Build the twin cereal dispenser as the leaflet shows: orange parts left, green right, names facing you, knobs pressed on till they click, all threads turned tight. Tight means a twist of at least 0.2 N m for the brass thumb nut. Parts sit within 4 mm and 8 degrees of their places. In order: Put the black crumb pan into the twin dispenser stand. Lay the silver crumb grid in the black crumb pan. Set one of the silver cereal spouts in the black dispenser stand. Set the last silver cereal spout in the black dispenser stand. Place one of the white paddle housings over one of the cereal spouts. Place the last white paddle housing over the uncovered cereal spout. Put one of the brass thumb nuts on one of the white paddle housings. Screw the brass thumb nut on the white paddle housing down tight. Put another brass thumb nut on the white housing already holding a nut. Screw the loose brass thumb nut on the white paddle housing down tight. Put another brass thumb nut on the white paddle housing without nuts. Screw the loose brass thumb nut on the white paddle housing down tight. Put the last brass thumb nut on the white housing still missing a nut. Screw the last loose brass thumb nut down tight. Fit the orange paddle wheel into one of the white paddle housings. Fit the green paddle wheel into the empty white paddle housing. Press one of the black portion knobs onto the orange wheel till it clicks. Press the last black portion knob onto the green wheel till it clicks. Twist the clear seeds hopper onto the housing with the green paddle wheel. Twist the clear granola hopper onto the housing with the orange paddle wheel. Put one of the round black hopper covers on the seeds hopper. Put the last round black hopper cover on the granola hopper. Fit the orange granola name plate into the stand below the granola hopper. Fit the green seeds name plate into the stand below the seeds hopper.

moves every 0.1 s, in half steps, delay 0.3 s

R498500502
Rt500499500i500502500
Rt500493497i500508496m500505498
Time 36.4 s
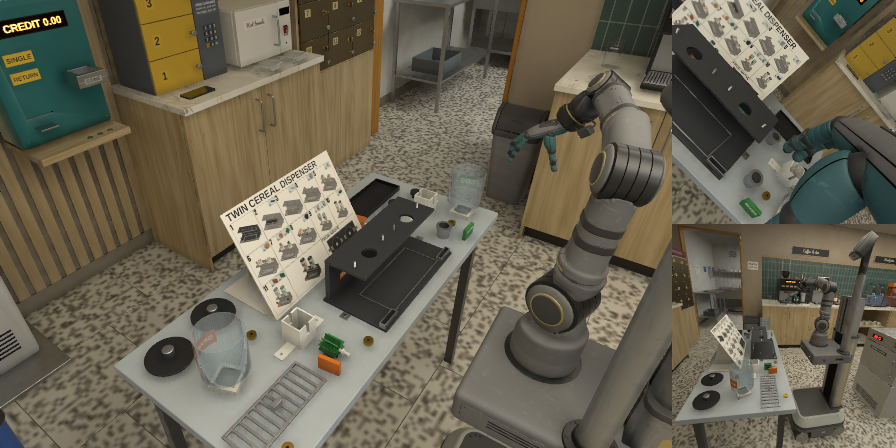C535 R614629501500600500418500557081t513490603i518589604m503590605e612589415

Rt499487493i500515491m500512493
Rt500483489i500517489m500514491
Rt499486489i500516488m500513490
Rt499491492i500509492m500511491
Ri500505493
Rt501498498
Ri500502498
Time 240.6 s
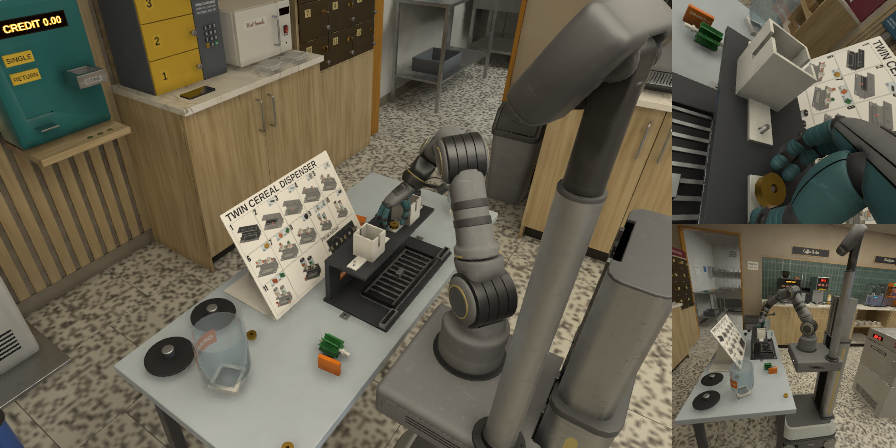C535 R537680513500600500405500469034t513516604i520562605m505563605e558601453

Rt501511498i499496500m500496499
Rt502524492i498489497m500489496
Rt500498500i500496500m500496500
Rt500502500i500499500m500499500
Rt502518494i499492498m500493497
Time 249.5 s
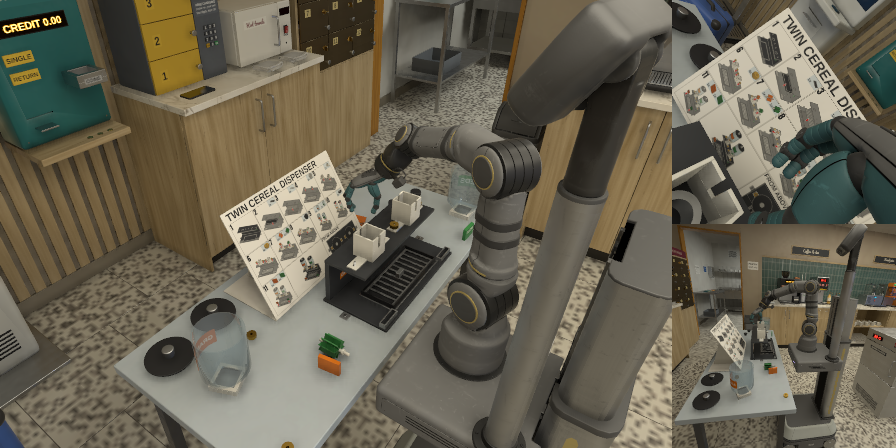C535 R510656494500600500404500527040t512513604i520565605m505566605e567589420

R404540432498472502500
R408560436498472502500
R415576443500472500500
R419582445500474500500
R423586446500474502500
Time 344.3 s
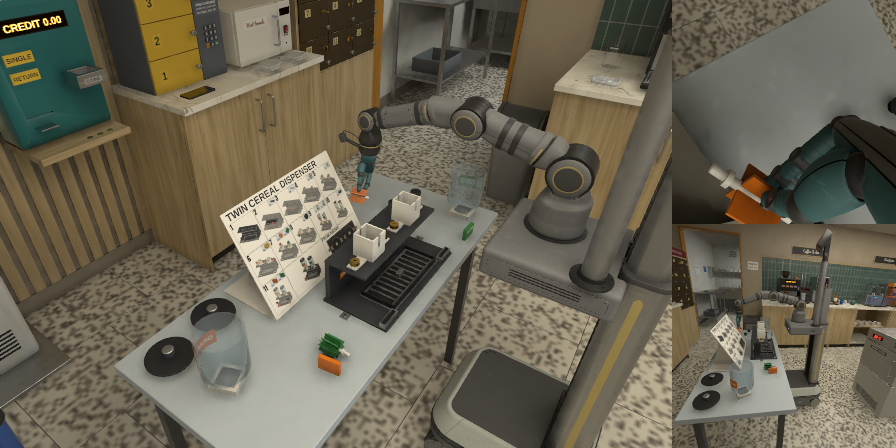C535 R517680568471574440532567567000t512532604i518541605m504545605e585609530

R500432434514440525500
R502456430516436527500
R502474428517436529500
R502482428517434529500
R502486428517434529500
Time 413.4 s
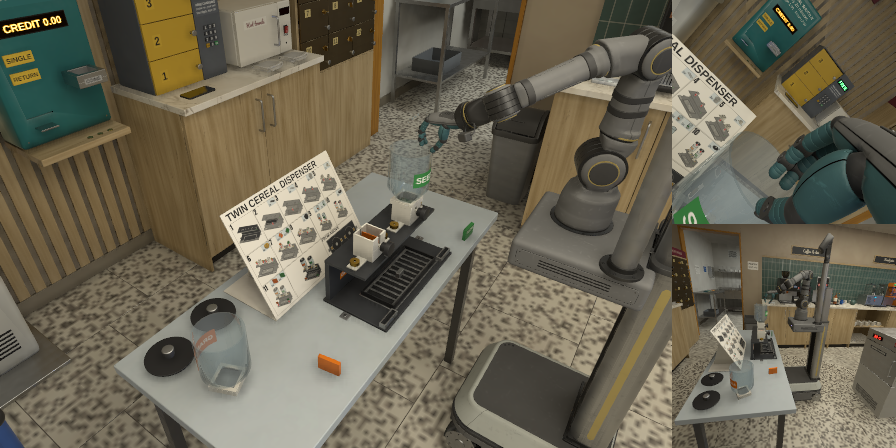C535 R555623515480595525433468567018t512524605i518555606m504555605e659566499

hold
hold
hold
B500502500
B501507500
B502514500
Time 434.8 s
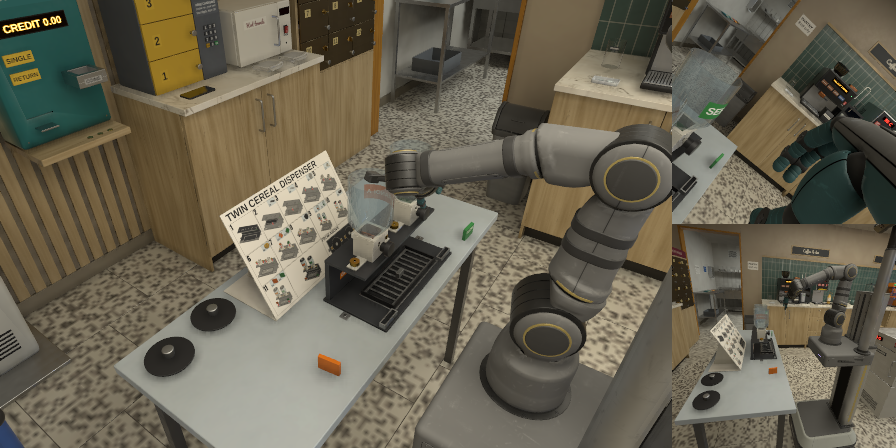C535 R545624457513593534559465573034t513516604i518563605m504563605e590567379

R482498522500482498500t500501500i500499500m500499500
R465498539500464496500t500505500i500496500m500495500
R454496552500450496500
R452496552500448496500t500505500i500496500m500495500
R458496548500446496500t500500499i501500500m499500500
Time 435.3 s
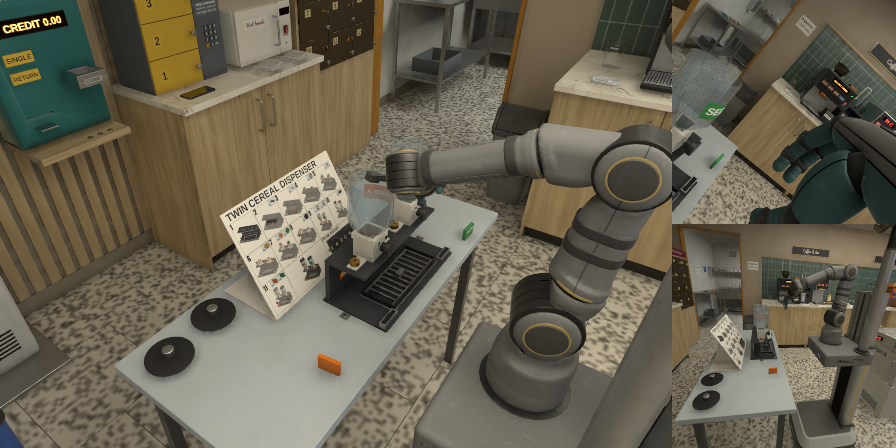C535 R544624458511593535554465576033t513516604i518562605m504562605e589567379

R465496541500446496500t501510498i500494499m500497499
R473498534502446496500t500501500i500498500m500498500
R476498530502446496500t501508498i499495499m500497499
R480498526500446496500t502520493i499486496m500492498
R484498521500446496500t500502500i500499500m500499500
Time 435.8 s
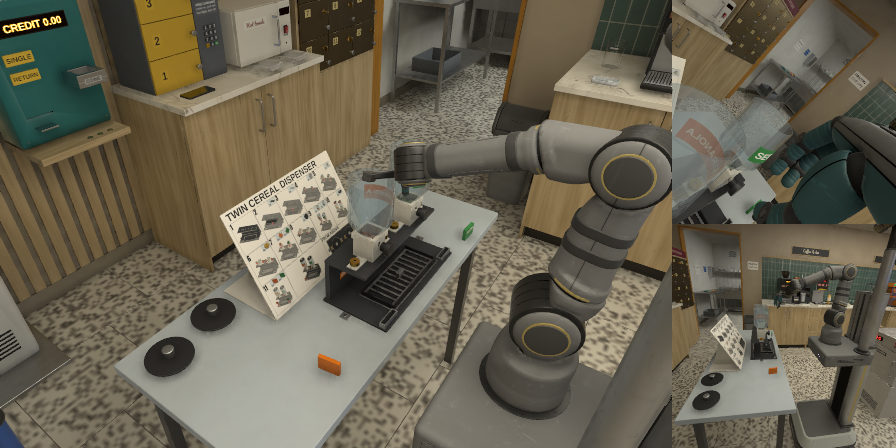C535 R534623468500593537518464591020t513524603i518556605m503557605e591567379

R488498519500446496500t500508497i500494498m500497499
R487498517500448496500t498487504i501508502m500504501
R489498517500448496500e534510523
R489496515500448496500e550518540
R489496517500448496500m500502501e570530562
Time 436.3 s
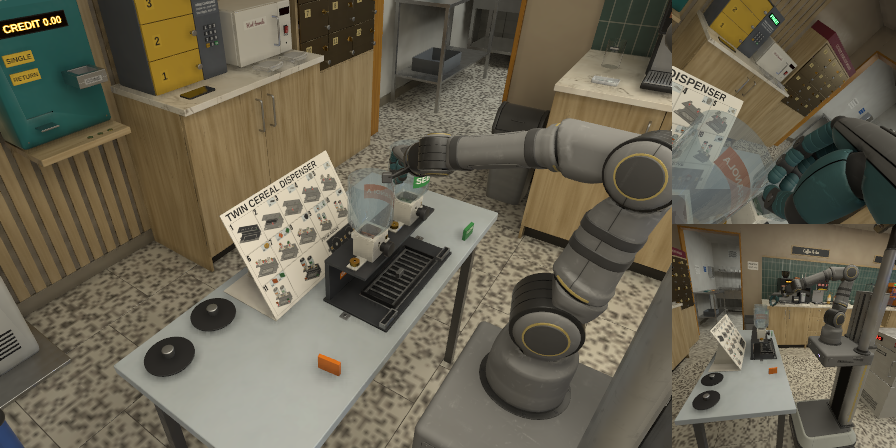C535 R530623473489593534478464591003t514534601i517549603m503552604e596568380

R489498515500450496500
R493502511500464498500
R497504506500482498500
hold
hold
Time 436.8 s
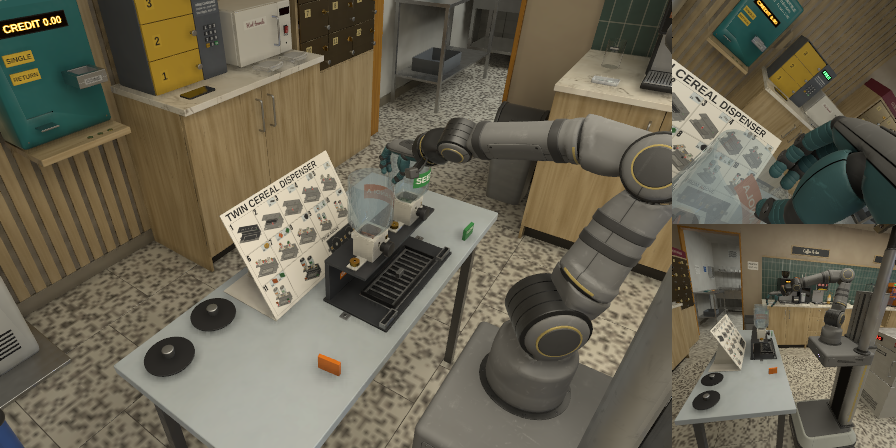C535 R527622476479594527444465575020t512523604i518555605m503556605e610575392

hold
R500518500
R500534500500502500500
R500544500
R500542500
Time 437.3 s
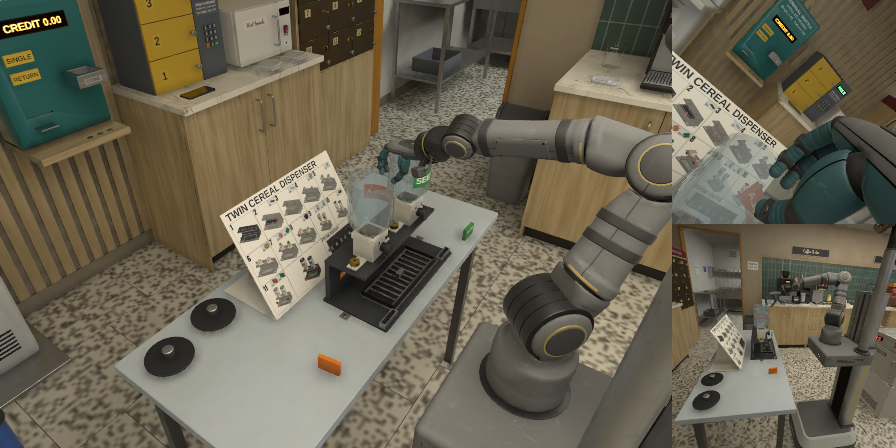C535 R527623477478594527440466573020t512523604i518555605m503556605e610575393

R498538500
R500534502
R500522502
hold
hold
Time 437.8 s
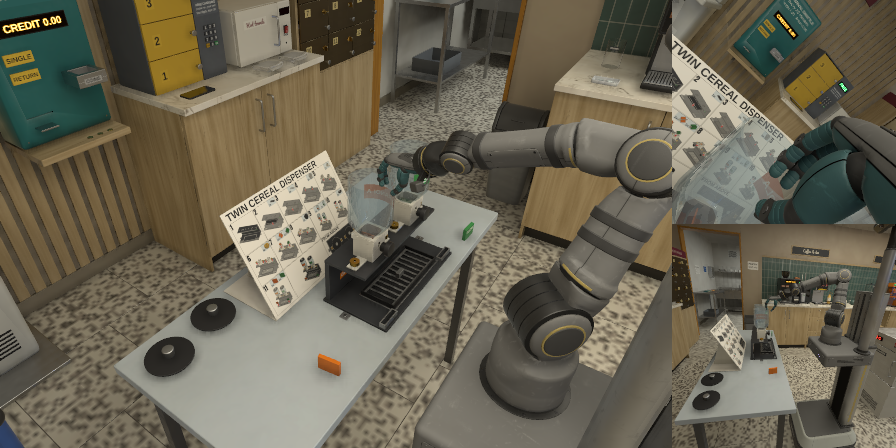C535 R527632476479594527441466573020t512523604i518555605m503556605e604572391

Rt500503500i500499500m500497500
Rt500505500i500497500m500495500
Rm500495500
Rt500505500i500497500m500495500
Rt500504500i500497500m500495500
Rt500504500i500497500m500495500
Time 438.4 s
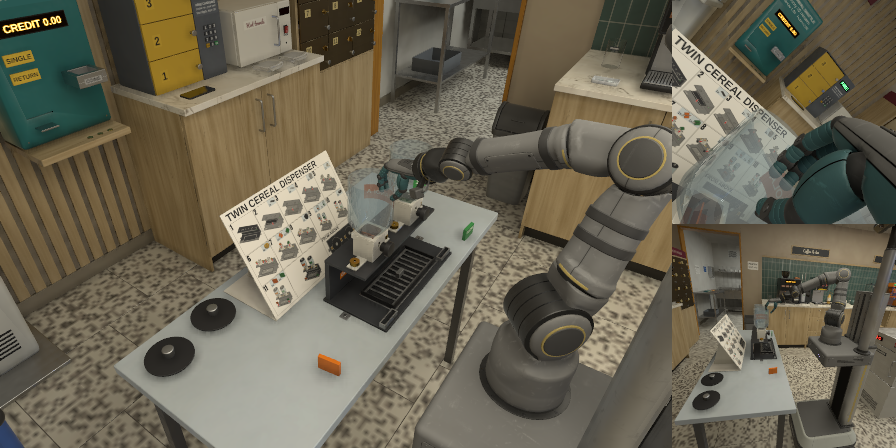C535 R527634477479594527441466573014t512526604i518554605m503553605e603571391

Rt500504500i500496500m500495500
Rt500504500i500496500m500495500
Rt500505500i500496500m500499499
R498502500t501500500i500496500m500500499
Ri500496500
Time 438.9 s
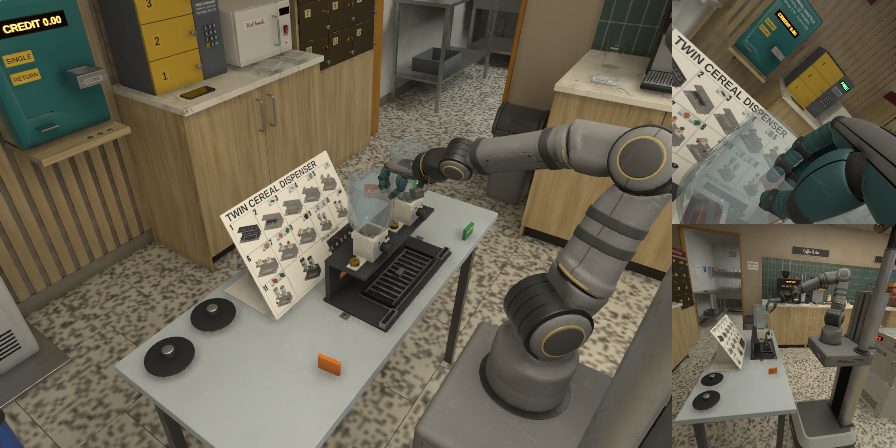C535 R527634477479594527441466573003t512532605i518549605m503546606e603571391

Rt500499499i500495500
Rt501511497i499496499m501497499
Rt503526489i498488493m501492496
Rt505537478i498480487m501488493
Rt506537476i499476485m501486492
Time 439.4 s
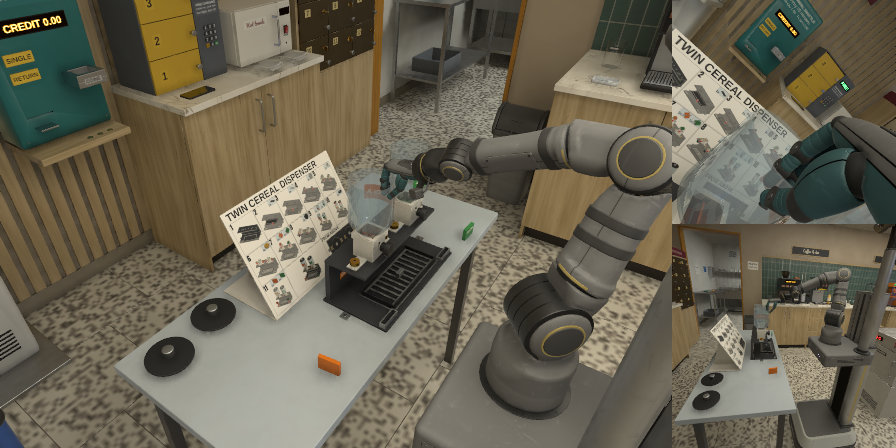C535 R527634476479594527441466573001t513531605i518544606m503546605e603571391

R500498502t506535477m500485492
R500492502m500485491
R498484502
R498478502
R498474500
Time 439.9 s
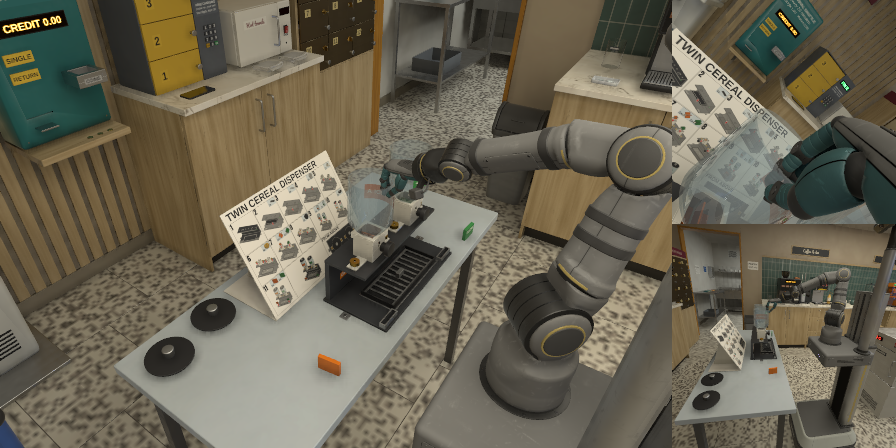C535 R527634476479594527441466573000t512537604i517545605m503546605e603571391

R500470500
R500470500
R500478502
hold
hold
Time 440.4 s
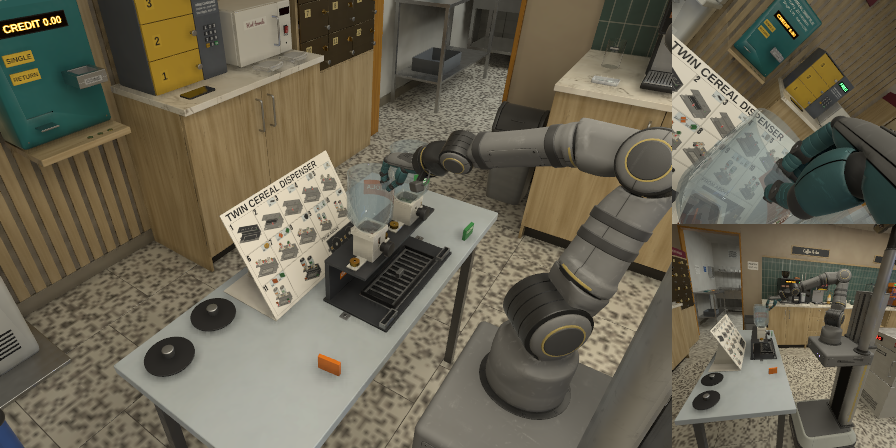C535 R527629476479594527441466573000t512537604i517545605m505546605e607573392

hold
hold
R498498500500504500500t506533478m499484490
R496498498500508500500
R494498497500514500500
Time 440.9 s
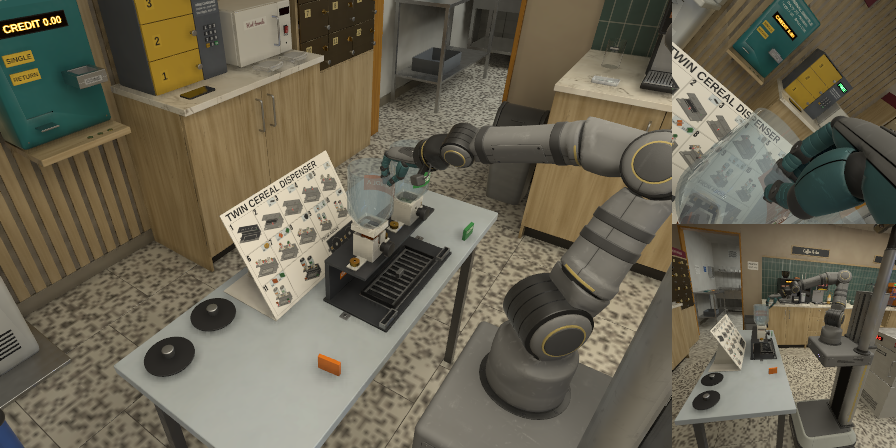C535 R527627477479594527441466573000t512537604i517545605m505546605e608574392

R492498497500518502500
R490498495500526502500
R488498495500530500500
R486502495498536500500
R484500495498538500500
